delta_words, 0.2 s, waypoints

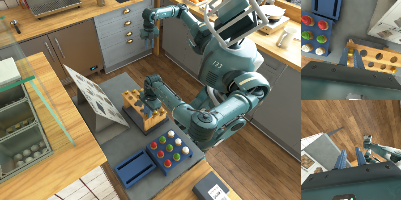R -17 748 1075, -1 100 -1, 95 1 31, 29. L -24 804 575, -14 98 -12, -62 0 78, 17. Base. Camera 966, -1 77 64, 100 1 0

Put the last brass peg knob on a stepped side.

R right 0 L right 0 tipaway 0 open 12 B500500500
